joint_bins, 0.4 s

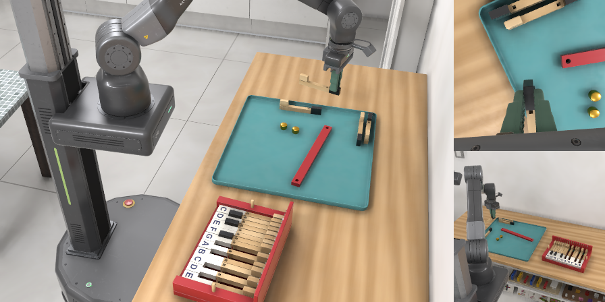R joints -23 56 65 0 59 43, 650 186 119, 0 0 -100, -34 -94 -1, 11. Torso joints 483. Base. Camera 610 -1197 965, -16 76 -63, 98 20 -1

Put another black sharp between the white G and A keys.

153 106 166 128 112 192 0 128 128 128 128
